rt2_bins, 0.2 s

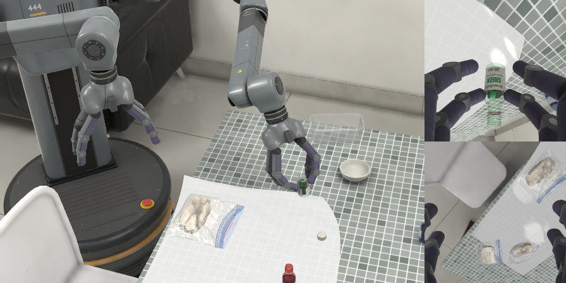R 670 17 359, 0 0 -100, 0 100 0, 151, tips 22 -87 176, 22 87 176, -22 87 176, -22 -87 176. L 699 475 97, 41 15 -90, 2 98 18, 45, tips 22 32 176, 22 -32 176, -22 -22 174, -22 22 174. Camera 1962 -198 1325, -75 26 -61, 37 93 -6

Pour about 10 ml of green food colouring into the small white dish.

0 128 128 128 128 128 128 0 128 128 128 128 128 128 128 128 128 128 128 128 114 164 128 138 150 112 178 128 128 128 128 128 128 128 128 128 128 128 128
